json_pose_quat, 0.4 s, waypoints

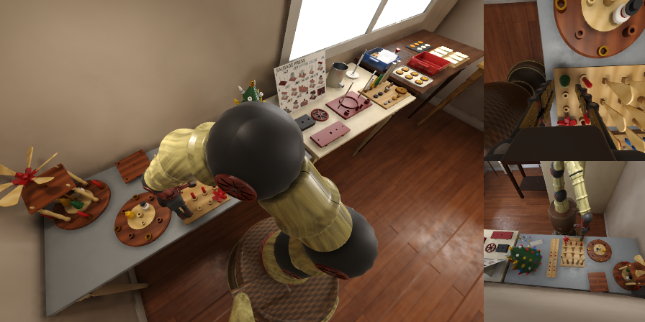R 353 302 849, 0 -1 -100, 99 17 0, 48. Base. Camera 39 168 1590, 50 -21 -84, -38 -92 0
{"arm": {"position": [0.353, 0.302, 0.849], "rotation": [0.003, 0.644, 0.765, -0.005], "gripper": 0.048}, "base": [0.000, 0.000, 0.000]}

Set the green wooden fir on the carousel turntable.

{"arm": {"position": [0.354, 0.303, 0.843]}}
